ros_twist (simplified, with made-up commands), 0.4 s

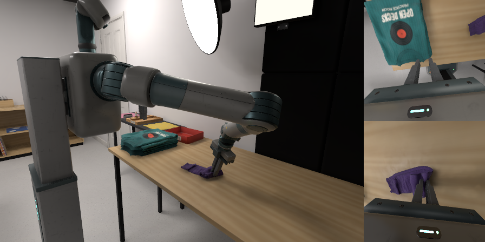R 538 -250 26, 7 37 -93, -17 -91 -37, 10. L 423 239 248, 0 1 -100, 0 -100 -1, 30. Base. Camera -214 -867 512, 64 74 -22, 76 -65 0

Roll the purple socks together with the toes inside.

right_twist: {linear: {x: 0.000, y: 0.002, z: -0.001}, angular: {x: 0.01, y: 0.00, z: 0.00}}
right_gripper: {position: 0.007}
left_twist: {linear: {x: 0.000, y: 0.000, z: 0.000}, angular: {x: 0.00, y: 0.00, z: 0.00}}
left_gripper: {position: 0.030}
cmd_vel: {linear: {x: 0.000, y: 0.000}, angular: {z: 0.000}}
